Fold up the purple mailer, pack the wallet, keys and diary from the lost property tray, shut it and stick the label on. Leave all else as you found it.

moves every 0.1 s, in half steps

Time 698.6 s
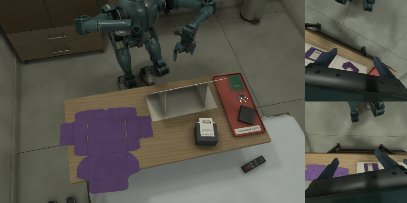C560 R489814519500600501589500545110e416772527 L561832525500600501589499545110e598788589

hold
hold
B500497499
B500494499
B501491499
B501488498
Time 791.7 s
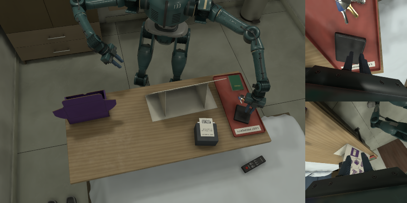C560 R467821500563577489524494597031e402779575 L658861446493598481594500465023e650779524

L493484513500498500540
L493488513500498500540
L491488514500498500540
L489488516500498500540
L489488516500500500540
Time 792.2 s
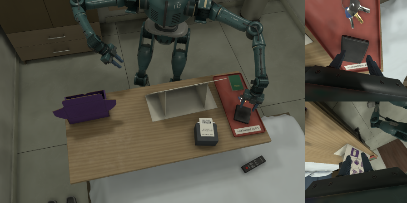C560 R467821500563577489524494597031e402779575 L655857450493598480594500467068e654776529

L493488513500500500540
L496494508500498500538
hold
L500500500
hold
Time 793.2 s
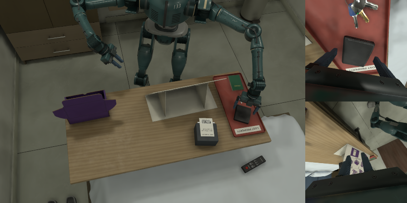C560 R467822500563577489524494597031e402779575 L652863448493598481594501467110e652778527

L499534496
L500532500
L500522500
hold
hold
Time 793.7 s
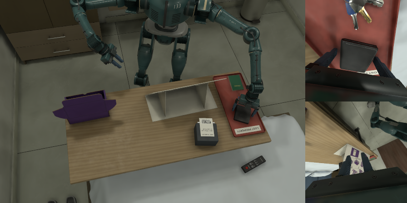C560 R467821500563577489524494597031e402779575 L652869448493598481594500467110e650781525

L501498502499500498460
L501500502500500500460
L500500500500500500460
L497500500500500500460
L500500500500500500460
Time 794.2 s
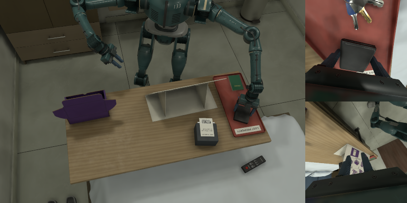C560 R467822500563577489524494597031e402779575 L652869448493598481594500467088e651781525

L500500500500500500490
L500500500500500500490
L500500500500500500490
L500500500500500500490
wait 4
R492498486500490503500 L500470500
R483498471500480507500 L501440502
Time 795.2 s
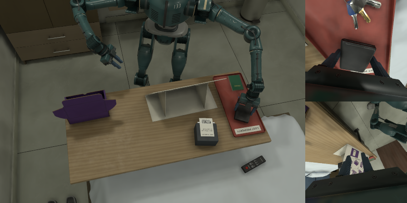C560 R465821498563578492519494598031e402779573 L652864448493598480594500467087e651780526

R480498465500476507500 L499432506
R480498465500476507500 L498438514
R480498465499478508500 L495444539500496500500
R480498465499478508500 L491452567500492500500
R482498466500478507500 L488464593500490500500
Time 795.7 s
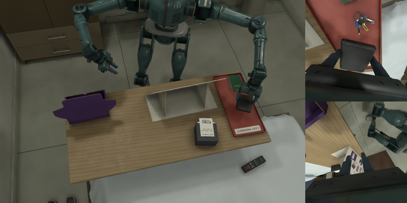C560 R460821488557582506497495600031e408779559 L651849459494598480596499471087e660775539

R480498465500478507500 L484472611501490502500
R480498465499476508500 L483476619503490500500
R480498465499476508500 L483478619503490500500e521542617
R479500466499478508500 L481478617501490502500e509550611
R480498467500480507500 L477478615501490502500e499550607
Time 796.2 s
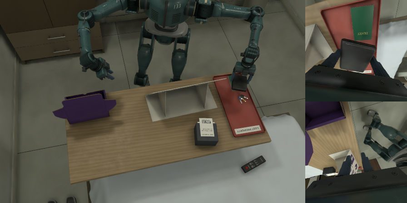C560 R454820478549586517476494597031e417777544 L645842491496598479598500480087e667785571

R490498480501488504500 L469480604503488500500
R498500494500496503500 L457484588503488500500
L444486568501490502500
L432488552501492502500
L416494532503492500500e505498484
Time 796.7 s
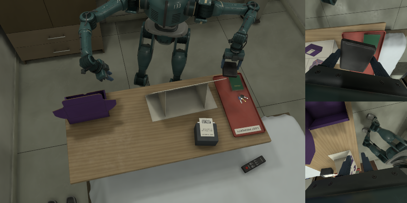C560 R454820477546586519472494596031e421777540 L630837511498598479600500491087e665790588

L403496514503492500500e509484440
L391496495508492504500e511464393
L381496485514492505500
L379496479510492503500
L377500481504492499500
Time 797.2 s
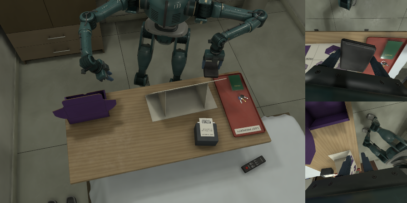C560 R454820477546587519472494596031e421776541 L599836508499599486600500499087e666778557

L375504482496490498500
L374506480490490500500
L374504480490492503500
L374502480492492503500e379464381
L375500482497492502500e371472400
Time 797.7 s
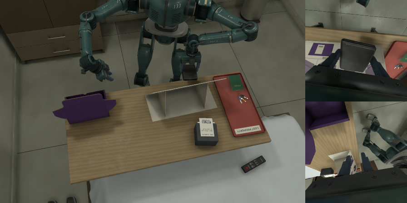C560 R454820477546587519472494596031e421776541 L566837502503598479600499508087e640764516

L373500481500492503500e370486418
L374500483501492502500e370494435
R500500500 L375500482501490502500e372498451
L375500482500490503500e376502466
L375500482500492503500e380506478
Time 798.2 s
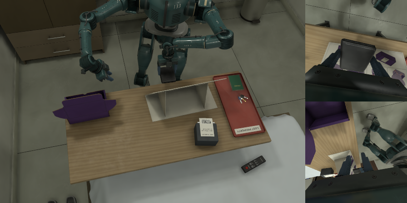C560 R454820477546587519472494596031e421777541 L532838497504598480599499517087e604762499

L377500481500492503500e383512489
L377500481501492502500e385518497
L377500481501492502500e385518507
L377500483500492503500e385520517
L375500482500492503500e383520529
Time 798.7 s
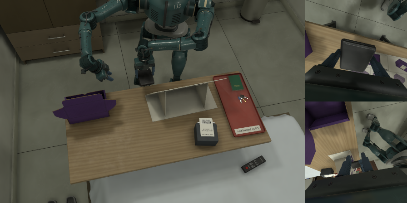C560 R454820477546587519472494596031e421777541 L499838491506598480597499525087e572766499

L387500483500492503500
L429500489
L476500495
hold
hold
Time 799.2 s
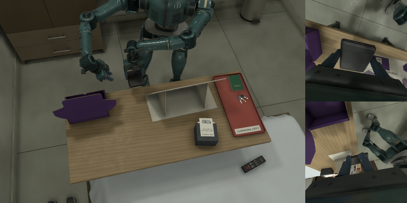C560 R454820477546587519472494596031e421777541 L487838489505598480596500527087e557770504

hold
L500500500502498499500
B501499500
L500500500500500500500 B503495499
B505491499
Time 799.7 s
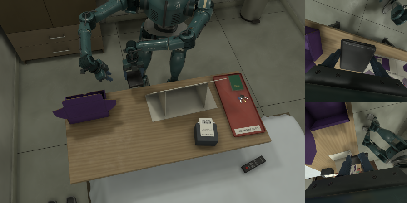C560 R452820476546587519472494596031e420777540 L485838489505598480596500528087e556770503

L497500500 B508486498
B511481497
B514477496
B516474496
B518471496
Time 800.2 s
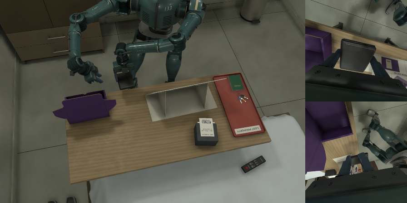C560 R437820472547587518474494596031e407777537 L470838484505598480596500526087e543770499

B520468496
B521466495
B521465494
B521464494
B522464495
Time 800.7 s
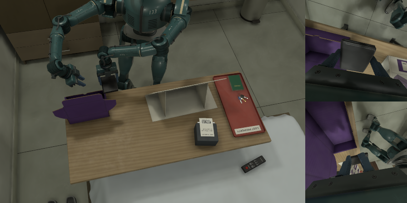C560 R413820466547587517476494597031e385777532 L447838478505598480597500524087e520770491

B522464495
B521465495
B520467495
B518470495
B517473496
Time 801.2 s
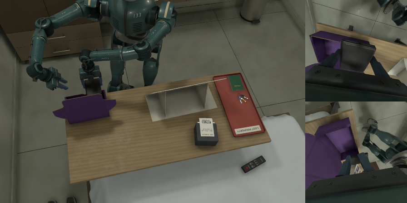C560 R391820461547586517477494597031e363777527 L424838472505598480597500523087e497770483

B515476497
B512479497
B510483497
B507488498
B504493499
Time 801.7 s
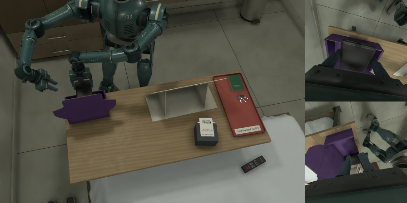C560 R379820458548586516478494597031e351777524 L413838469505598480598500522087e484770479

hold
hold
hold
hold
hold
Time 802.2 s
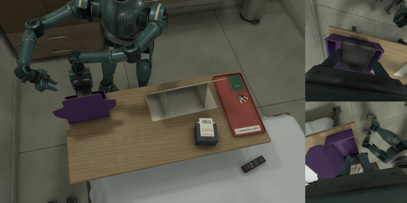C560 R379820458548586516478494597031e350777524 L413838469504598480598500522087e484770479

L507516472
L512532446
L515538433500498500500
L513538437
L509544453
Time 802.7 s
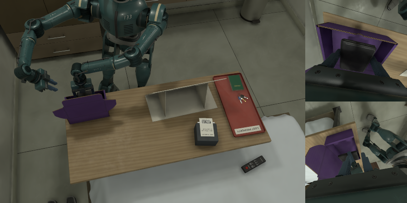C560 R379820458547587516478494597031e350777524 L416847455505598480597500522087e485776478

L506550468
L502556483
L501560494498500501500e489528506
L502560499
L500556500
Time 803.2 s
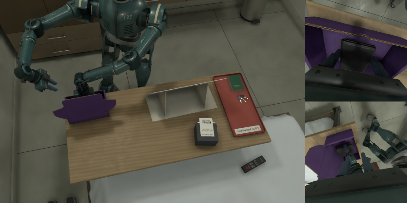C560 R379820458548587516478494597031e350777524 L417863451504598480597500522087e483785479

L500544500
L500530500
L500514500
hold
L500500500
hold
L500500500501500502518
